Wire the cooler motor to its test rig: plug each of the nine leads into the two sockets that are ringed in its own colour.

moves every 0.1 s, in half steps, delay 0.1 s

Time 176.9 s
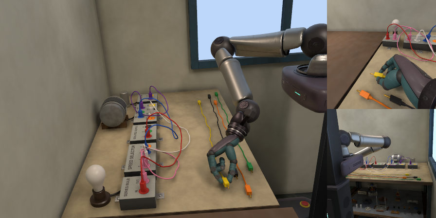C524 R534639426505573432400499491002t515534623i516559624m507544568r491540559l479540554e553570547

R467434614532488515500t501511497m500500497r499501498l500501498e542318537
R463440625537486516500e559320533
R462446629537486516500
R461452630538486517500t501512497i501489496m500501498r500502499l500501499
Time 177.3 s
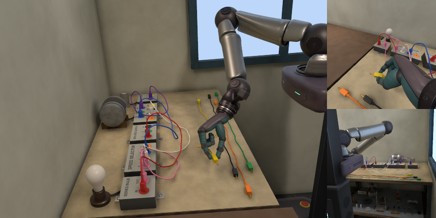C524 R528629443503584445402493484002t515534624i516559625m507544564r490541557l479540552e558543553

R460456632538486517500
R460460632538486517500
R457464632538486517500
R458468633538486517500
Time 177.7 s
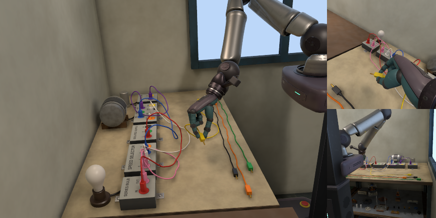C524 R520622467497594467405487473002t515535624i516559625m507545563r490542556l478541551e570519554

R456472634538486517500
R456474634538486517500
R454476632538486517500
R453478634538486517500
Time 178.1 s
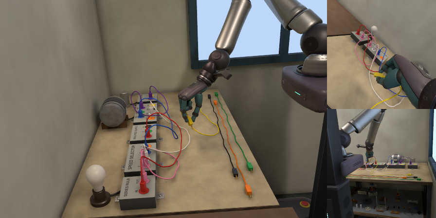C524 R512617490489598486409484462002t515535624i516559625m507545563r490542556l478541551e581506552

R453480634538486517500
R453484634538486517500
R451486632538486517500
R448490633538486517500t502512496r500501500
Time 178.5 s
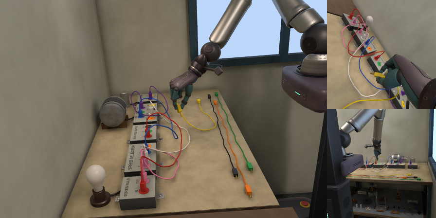C524 R504614509481598504413484453002t515535624i516559625m507545563r490542556l478541551e587502553

R447494631538486517500
R447496631537486519500
R445500630537486519500t502514495i502486495
R444504632537486519500t501513495i502487495
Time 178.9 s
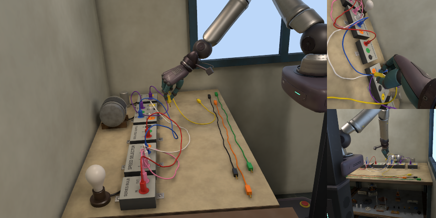C524 R493613534469592524420487442002t516535624i516559625m507545563r490543556l478541551e590505558

R441510626538486517500t501511496i502489496
R439518622538486517500t502514495i503486495
R442526609538486517500t501513496i502488496r500500499
R448536593535488517500t502515495i502486495
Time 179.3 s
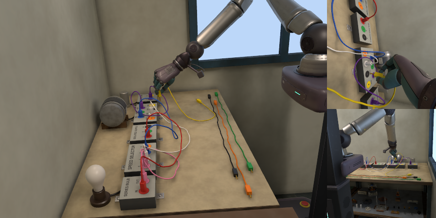C524 R482615555457582539426493434002t516535624i517558625m507545563r490543556l478541551e590515565

R459540568532488515500t502517493i502483493
R472540542526490512500t501514495i502486495e487564524
R484532521519494509500t501512496i502488496
R493520508t501511497
